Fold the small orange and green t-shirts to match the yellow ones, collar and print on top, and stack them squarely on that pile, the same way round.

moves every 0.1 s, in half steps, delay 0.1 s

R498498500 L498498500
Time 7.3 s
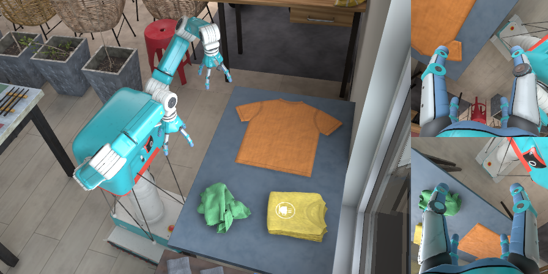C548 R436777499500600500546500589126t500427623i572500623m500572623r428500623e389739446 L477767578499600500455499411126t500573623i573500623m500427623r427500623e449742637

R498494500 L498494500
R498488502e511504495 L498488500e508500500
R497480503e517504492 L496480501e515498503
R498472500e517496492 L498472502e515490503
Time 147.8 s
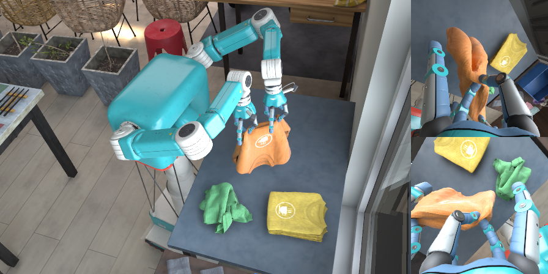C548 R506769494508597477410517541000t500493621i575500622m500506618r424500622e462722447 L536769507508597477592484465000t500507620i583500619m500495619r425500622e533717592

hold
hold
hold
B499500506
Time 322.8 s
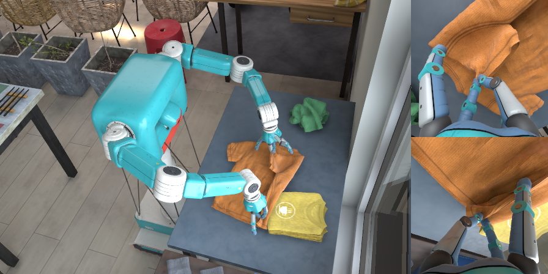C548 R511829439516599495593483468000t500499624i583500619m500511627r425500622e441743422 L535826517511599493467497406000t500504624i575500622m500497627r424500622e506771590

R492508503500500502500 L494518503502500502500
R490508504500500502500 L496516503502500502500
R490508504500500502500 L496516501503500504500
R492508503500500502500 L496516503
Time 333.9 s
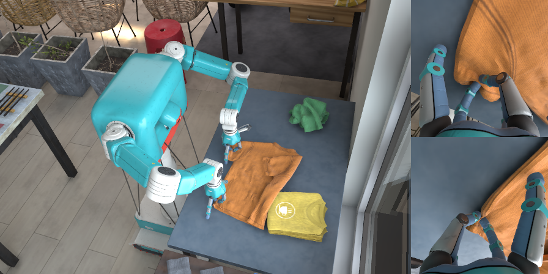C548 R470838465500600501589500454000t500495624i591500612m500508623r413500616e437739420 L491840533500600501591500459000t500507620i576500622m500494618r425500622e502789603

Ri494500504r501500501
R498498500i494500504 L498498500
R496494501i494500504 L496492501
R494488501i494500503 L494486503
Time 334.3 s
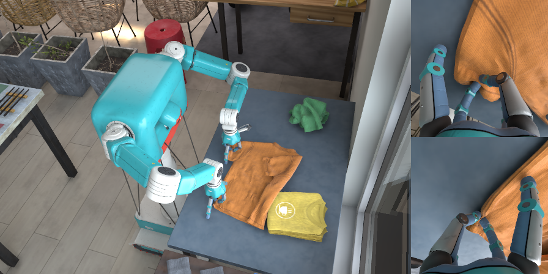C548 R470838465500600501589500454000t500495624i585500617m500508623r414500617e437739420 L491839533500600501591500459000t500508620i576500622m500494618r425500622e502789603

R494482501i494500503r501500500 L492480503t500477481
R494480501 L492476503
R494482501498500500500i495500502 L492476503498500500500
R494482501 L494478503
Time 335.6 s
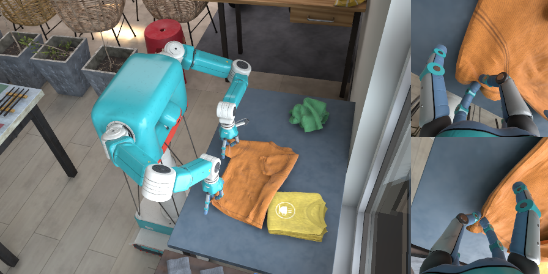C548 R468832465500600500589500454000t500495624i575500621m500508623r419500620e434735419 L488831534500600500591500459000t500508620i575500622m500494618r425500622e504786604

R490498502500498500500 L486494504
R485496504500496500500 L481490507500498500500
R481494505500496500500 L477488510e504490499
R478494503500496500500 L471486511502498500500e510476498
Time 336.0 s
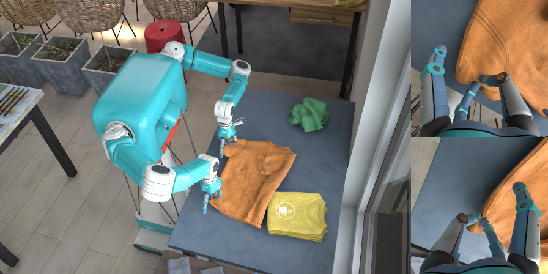C548 R466832466500600500590500456000t500495624i575500621m500508623r419500620e434735418 L485830535500600500592500460000t500508620i575500622m500494618r425500622e504786604

R476494504500496500500 L469486511502498500500e508480497
R476492504 L471484509500498502500e504492497
R477492506500496500500 L471484509500496502500e501496496
R477494506500496500500 L473482508500496502500e505484495
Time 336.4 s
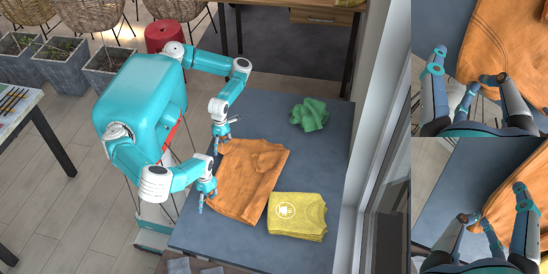C548 R461831466500600500591500458000t500495624i575500621m500508623r419500620e432734417 L479827537499600500592501461000t500508620i575500622m500494618r425500622e505783603

R476494504500496502500 L471482509503496504500e507476493
R476494502500496502500 L471482509503496506500e505480491
R478494501500494502500 L473482508503496506500
R478496503501494504500 L475480508503496506500
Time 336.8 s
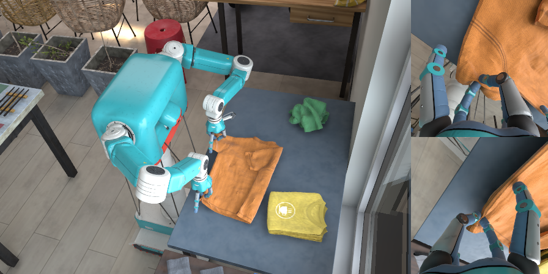C548 R456830467499600500592501461000t500495624i575500621m500508623r419500620e430733416 L474824538497600501593503464000t500508620i575500622m500494618r425500622e506779602

R480494503 L477480506503496506500
R484494502502498502500 L482484503
R488496502 L486490502500498502500
R492498501500498500500 L492494501
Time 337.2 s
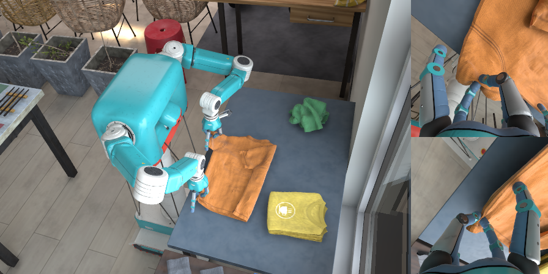C548 R453829468497600501593503463000t500495624i575500621m500508623r419500620e429733415 L469821539494600503594507466000t500508620i575500622m500494618r425500622e506778600

hold
hold
hold
R500494500500500502500 L500492500e504488501
R502492500 L502488500e506478501
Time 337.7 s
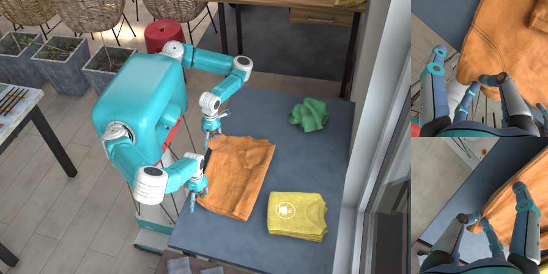C548 R452829468497600501593503464000t500495624i575500621m500508623r419500620e429733415 L469821539493600503594507467000t500508620i575500622m500494618r425500622e506778600

R504492497500502502500 L506484499e509470503
R504490497500502502500 L508480497500502500500e508470501
R504488497501500504500 L511474494
R504486499503500504500 L515472494500502500500
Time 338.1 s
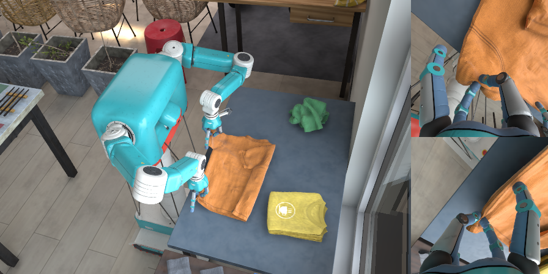C548 R453828467495600502593505463000t500495624i575500621m500508623r419500620e428732415 L470818539493600503594507466000t500508620i575500622m500494618r425500622e508772600

R506486499503502504500 L519470493
R508486497501502506500 L521470491500502500500
R509488494501502506500 L524472488500504500500
R512490496503502506500e503494504 L526476488500504500500
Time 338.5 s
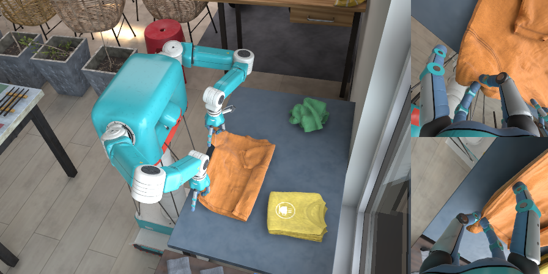C548 R454826467492600503592509463000t500495624i575500621m500508623r419500620e428731415 L474812537493600503593507465000t500508620i575500622m500494618r425500622e509768600

R511492494503502506500 L530480487
R511492494501500508500 L534482485498502502500
R511492494501500508500 L536484484500504502500
R513492494501502508500 L536484484500504502500
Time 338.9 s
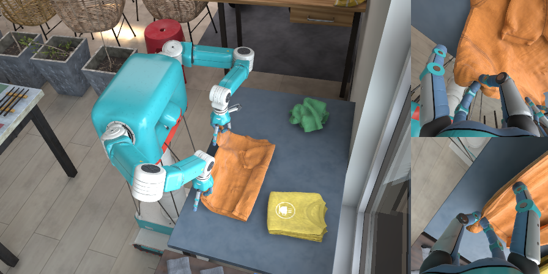C548 R457824466487599505591514462000t500495624i575500621m500508623r419500620e428730416 L481808534492600503593508463000t500508620i575500622m500494618r425500622e509765599

R513494494503502508500 L536488484500502502500
R513496494503502508500 L538492484500502502500
R513498494503500508500 L538496482501502504500
R513498494502500510500 L536498482501500504500
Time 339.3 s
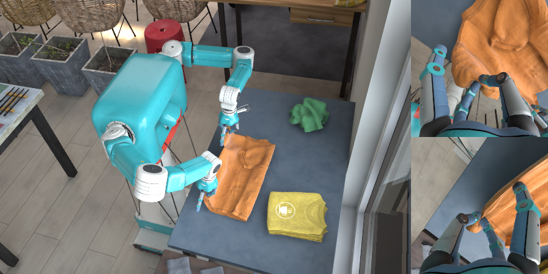C548 R460823464481598507590520461000t500495624i575500621m500508623r419500620e429731416 L489806531490599503592510461000t500508620i575500622m500494618r425500622e509763598

R513500494502500510500 L536502484503500504500
R514502496504500510500 L536508484503500506500
R511502494504500510500 L536512484501500506500
R511502494504500510500 L536514484501500506500
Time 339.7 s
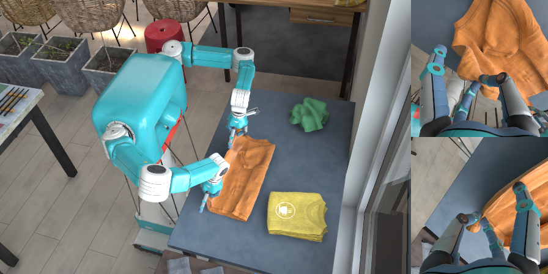C548 R463824463474596509588527462000t500495624i575500621m500507623r419500620e432733417 L497807527486599505591515461000t500508620i575500622m500494618r425500622e509763595

R514502496504500510500 L536514484503500504500
R513504494504500512500 L534514485503500504500
R511504494504500510500 L532516485501500506500
R512504496504500510500 L530518487501500506500
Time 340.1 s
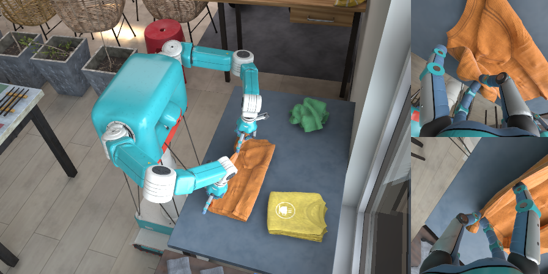C548 R466825462466593512586535462000t500495624i575500621m500507623r419500620e435737419 L505810524482598507590519461000t500508620i575500622m500494618r425500622e508764591

R512506496504500510500 L526520488503500504500
R512506496503500508500 L526522488503500504500
R512506496503500508500 L526526488501500506500
R512508496501500508500 L525526490501500504500
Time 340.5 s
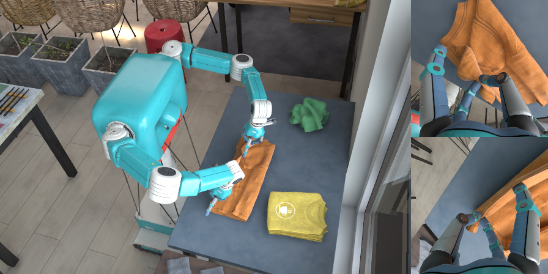C548 R469826461460591514583542463000t500495624i575500621m500507623r419500620e438740420 L512815521478597508589524461000t500508620i575500622m500494619r425500622e506766586

R510508496501500508500 L519524491501500504500
R508506497503500506500 L515522492501500504500
R506506497503500506500 L513520492
R504504497501500504500 L509516494502500502500
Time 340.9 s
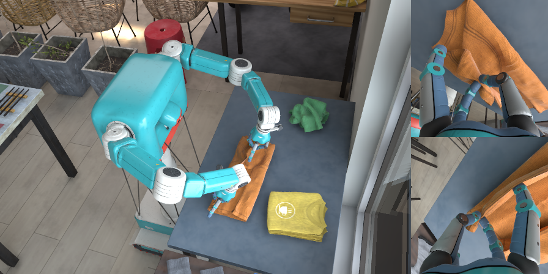C548 R471828460455588516580547464000t500495624i575500621m500507623r419500620e441744422 L516821519474596509588528462000t500507620i575500622m500494619r425500622e504768581

R502502498501500504500 L508512497
R502502498 L506508497
hold
hold
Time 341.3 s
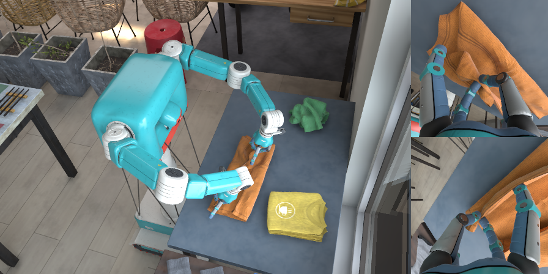C548 R472830459453586517579550465000t500495624i575500621m500507623r419500620e442746423 L518825518473596510588529462000t500507620i575500622m500494619r425500622e502769578

hold
R498500500 L496500503500500502500
R498502500 L494504503
R498504502500498502500e507502507 L492510501
R498506502e509504509 L492512503
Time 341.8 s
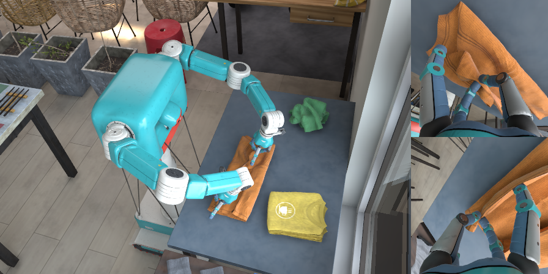C548 R472830459453587517579550465000t500495624i575500621m500507623r419500620e442746423 L518826518472595510588530462000t500507620i575500622m500494619r425500622e502769578

R498508502500500502500e507504507 L490514504500500502500
R498508500e504512501 L490514504
R500506500500500502500e503508504 L490512504
R498508500 L490514504
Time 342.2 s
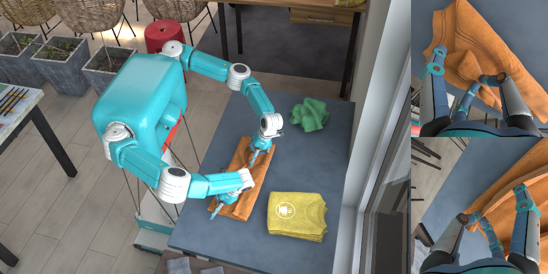C548 R472832459451586517578551465000t500495624i575500622m500507623r419500620e443747424 L517829518471595510587531462000t500507620i575500622m500494619r425500622e502772578

R498506502502500502500 L492512503500500502500
L494506501
R498500500 L496502501
hold
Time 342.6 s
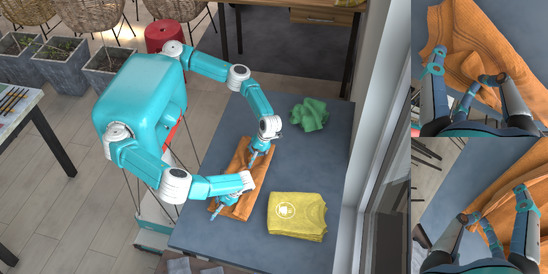C548 R472834459450585518578553466000t500495624i575500622m500507623r419500620e444749425 L515832519470595510587531462000t500507620i575500622m500494619r425500622e502773579

hold
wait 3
R498496500498500498500t500529475i502500499m500463464r498500498 L498496500500500498500t500480484i502500499m500528475r498500499
R498496500497500494500t500513488i508500496m500479483r494500496 L498496500497500496500t500492494i510500495m500514490r490500495
R498496500496500490500t500493497i516500491m500504497r489500492 L496498503497500492500t500507502i515500491m500493502r486500492
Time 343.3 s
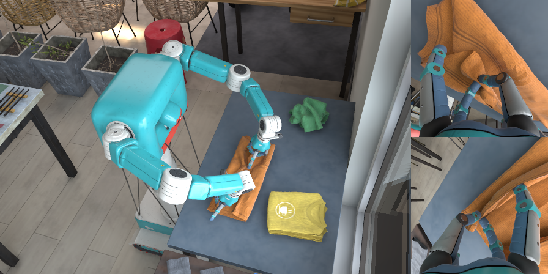C548 R472834459451585517578552465000t500495624i575500621m500507623r419500620e444749425 L515832519471595510587531462000t500508620i576500622m500494619r425500622e502773579

R496494501496500488500t500485499m500514501 L494498503496500490500t500513503i517500489m500485504r485500490
R496494501496500486500t500484500i511500493m500517502 L494498501496500490500t500514503m500482505r487500491
R496496501496500486500t500489501i508500494 L496496501497500492500t500509502i508500494m500488504r491500493
R496496501494500487500t500497501m500506501 L496496503497500492500t500503501m500495502
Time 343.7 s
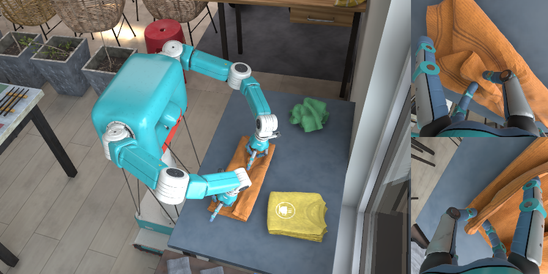C548 R472834459458589515582545464020t500482622i591500613m500516622r412500615e442746423 L515832519477597508589524461022t500519622i593500612m500484622r409500612e503774582

R498494502494500489500i503500497m500501501 L496498503497500492500t500499500
R498494502496500490500 L496498501499500492500m500501500r498500498
R498496500498500490500m500499500r497500498 L498498500499500494500
R500498498496500490500i503500497r496500497 L502498498497500494500
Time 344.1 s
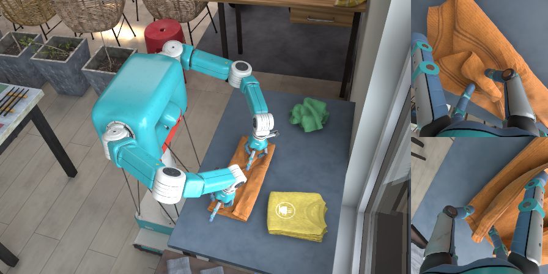C548 R472834460465593512585536463029t500479623i594500610m500522623r411500615e440743421 L514832519482598506590519461029t500521623i596500609m500479624r406500611e504773585

R506500497496500488500i503500497 L508500497497500492500
R514502496496498485500r496500497 L515500494496500490500
R517502491493500479500r496500497 L521500491496500488500
R520500489490500473500 L524500488496500486500
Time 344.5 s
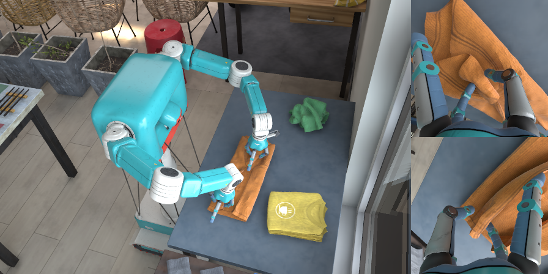C548 R474834459474596509588527462028t500479623i593500611m500521623r407500612e439741421 L517833518488599504591513461028t500521623i596500609m500479623r406500610e504773585

R525498490489500471500r497500497e494482499 L526498488494500485500
R529496489492500477500e498486502 L530496487496500488500
R533492489495500483500e503490506 L535494488497500492500
R527490490496498486500 L530492487497500494500
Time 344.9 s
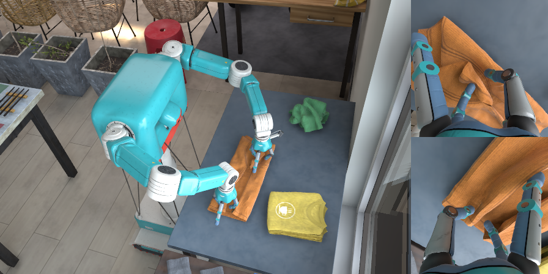C548 R479835456492600502592508461028t500479623i593500611m500521623r404500609e437738420 L523833516497600501592503460028t500521623i596500609m500479623r406500610e504772584

R517486493496496490500 L523490490
R508480499497494494500 L514486496500504498500
R503474504500492498500 L508480499500510498500
R499468508500490500500 L507472503500512498500
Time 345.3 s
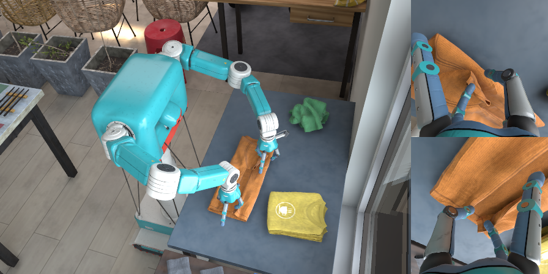C548 R484832454500600500593500463028t500479623i593500611m500521623r404500608e437736421 L528832514499600500591500459028t500521623i596500609m500479623r406500610e503771581

R499464508500490500500 L507464507500512498500
R498462511500490500500 L506462509500510500500
R496462513500490500500 L501462508500508500500
R498468511500492500500 L501468506500508500500
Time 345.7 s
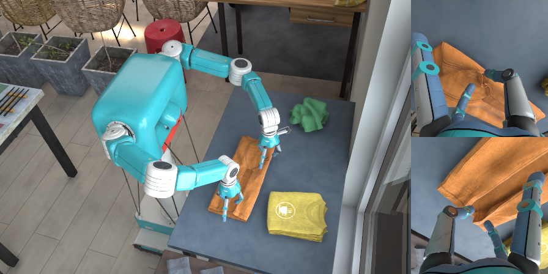C548 R484825456500600500595500470028t500479623i593500611m500521623r404500608e436733420 L530825515500600500588500452028t500521623i596500609m500479623r406500610e504767582

R497476507 L501476506
R499486504500498500500 L501488504500502500500
R498494502 L498494502
hold
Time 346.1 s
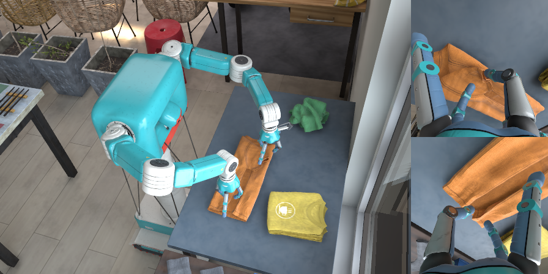C548 R484821458500600500597500474028t500479623i593500611m500521623r404500608e435730421 L531821516500600500586500448028t500521623i596500609m500479623r406500610e505764583

hold
hold
R499496504t500498500m500502500 L500496502500504500500t500502500m500498500
R497494509500498500500 L503496504500508500500
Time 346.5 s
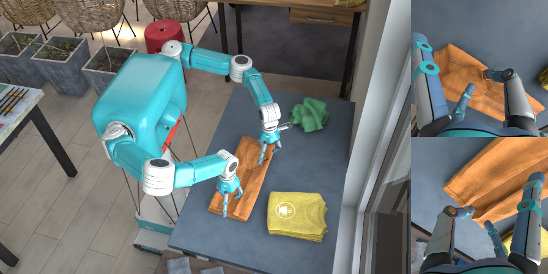C548 R484821458500600500597500474028t500479623i593500611m500521623r404500608e435730421 L531821516500600500585500448028t500521623i596500609m500479623r406500610e505764583

R496494515500496500500 L505494503500512500500
R495492519500496500500 L507494505500514500500
R495492521500496500500 L507492505500518500500
R496492525500494500500 L509492507500520500500
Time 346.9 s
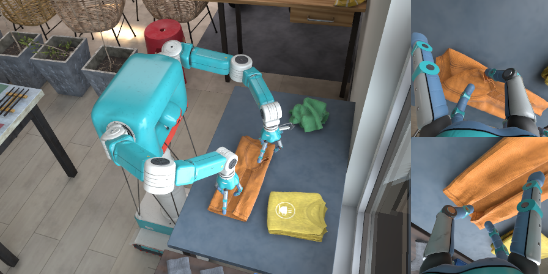C548 R484820461500600500597500476032t500477623i593500611m500523623r404500608e436730422 L532820516500600500580500440032t500523623i596500609m500478623r405500610e506764583

R497492531500492500500e515490518 L509492509500524498500
R495490533500492500500 L511492508500528498500
R494490537500492500500 L514492510500530500500
R494490541500492500500 L514492510500532500500
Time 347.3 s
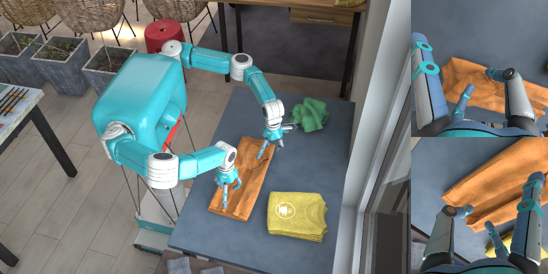C548 R483818468500600500598500482032t500477623i593500611m500523623r404500608e438728425 L535819518500600500567500426032t500523623i596500609m500477623r405500610e506763584

R497490543500490500500 L514492510500534500500
R497490545500490500500 L514492510500536498500
R499490545500490500500 L512492510502536498500
R499492545500490500500 L512492510502536500500
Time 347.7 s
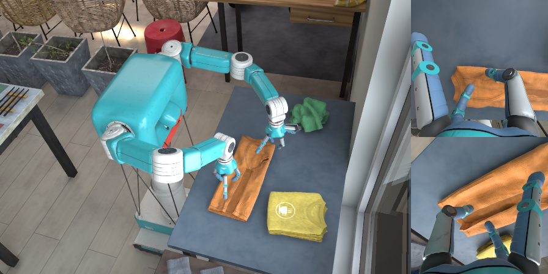C548 R483817477499600499599500489032t500477623i593500611m500523623r404500608e442727429 L538818520500600500546500411032t500523623i596500609m500477623r405500610e506762585

R499492547502490498500 L512494512500534500500
R501492546502490498500 L510494511500534500500
R501494546500490500500 L508494511500536500500
R503496546500490500500e524498537 L506496511500536500500
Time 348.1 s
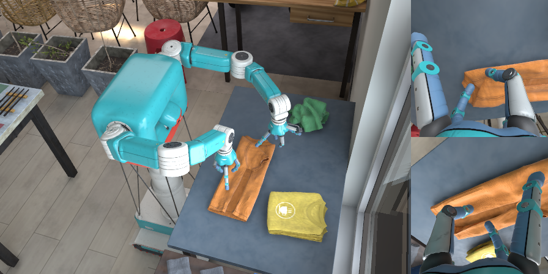C548 R483816487500600500600500496032t500477623i593500611m500523623r404500608e446727434 L540817522500600500521500402032t500523623i596500609m500477623r405500610e507761586

R505496546500490500500 L506496511500536500500
R505496546500490500500 L504496512500536500500
R505496546502490500500 L504496510500536498500
R507496547502490500500 L504498510500534498500
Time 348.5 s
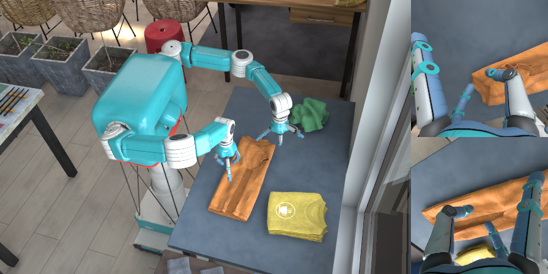C548 R485816496500600500600500504032t500477623i593500611m500523623r404500608e451727442 L542817525500600500494500400032t500523623i596500609m500477623r405500610e507761587

R508498549502490500500 L504498512500534500500
R508498551502490498500 L502498512500536500500
R508500551502490498500 L502498512500536500500
R510500553500490498500e519506546 L502498512500536500500
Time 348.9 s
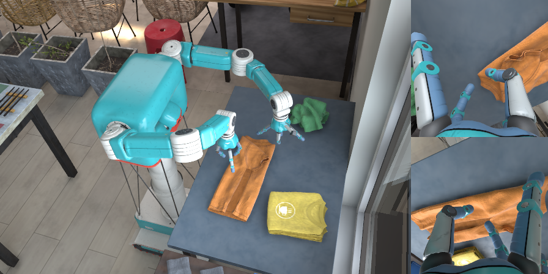C548 R487816507501600501599499512032t500477623i593500611m500523623r404500608e455729449 L543817527500600500468500405032t500523623i596500609m500477623r405500610e508761589

R513500555500488500500e518504548 L502500512500534500500
R513500557502488500500 L502500512500534500500
R511500555502490500500 L502500510500536500500
R510502553502490498500 L502500510500536498500
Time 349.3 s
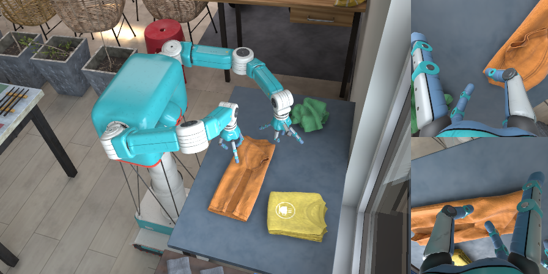C548 R490816519501600502598499520032t500477623i593500611m500523623r404500608e459731459 L544818529500600500445500417032t500523623i596500609m500477623r405500610e508761592

R512502553502490498500 L502500510500536498500
R512502553502490500500 L502502510500536500500
R512502551502490500500 L501502508500536500500
R512504549502490498500 L501504506500534500500
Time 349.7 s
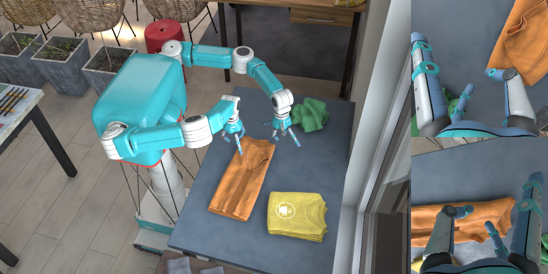C548 R493817530501600503596498527032t500477623i593500611m500523623r404500608e462735468 L544818531500600500424500435032t500523623i596500609m500477623r405500610e509761594

R511504547502490498500 L499504506500534500500
R511504543502490498500 L499504504500534500500
R510506537502490500500e501510534 L498504502500530500500
R511508531502492500500e501510530 L496508503500522500500
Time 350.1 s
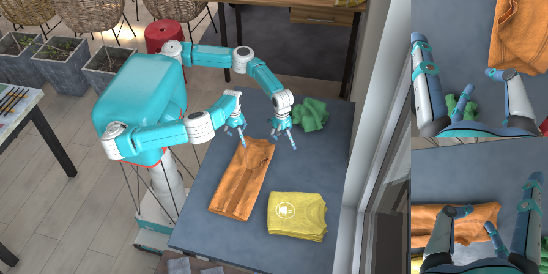C548 R496819540502600504594497534032t500477623i593500611m500523623r404500608e464739477 L545820532500600500410500456032t500523623i596500609m500477623r405500610e509761594

R514514522e501520520 L485512506500512500500
R515522516502500498500e502526516 L475516510
R516526512 L469520511
R516524510502500500500 L469520511
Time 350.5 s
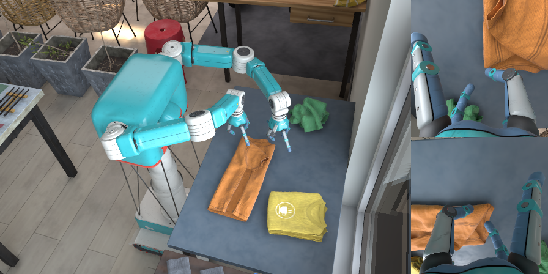C548 R499823544502600505593496536032t500477623i593500611m500523623r404500608e464743482 L541824534500600500407500463032t500523623i596500609m500477623r405500610e509763597

R511518506502500500500 L473516510
R507514505 L481510507
Re500514500 L488504504
R500500502 Le498506502
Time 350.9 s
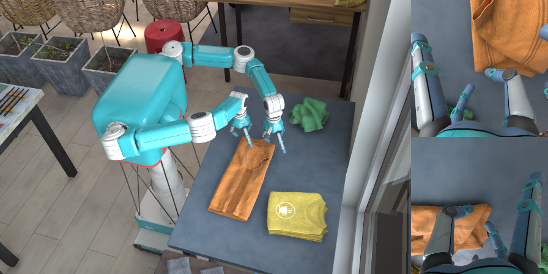C548 R502827545502600506593496537032t500477623i593500611m500523623r404500608e465748485 L537827535500600500407500463032t500523623i596500609m500477623r405500610e509766601

hold
hold
hold
hold
